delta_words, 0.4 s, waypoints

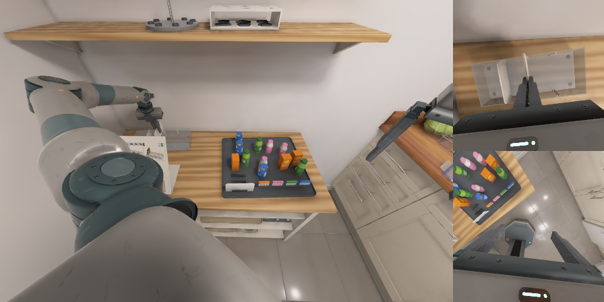R 389 265 183, 0 100 0, 71 0 -71, 128. L -425 606 739, -2 98 17, 100 0 8, 3. Base. Head 45 47. Camera 721, 0 73 68, 100 0 0

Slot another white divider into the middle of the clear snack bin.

R right 0 tipaway 0 L right 1 down 14 near 1 close 3 B500500500 E499500
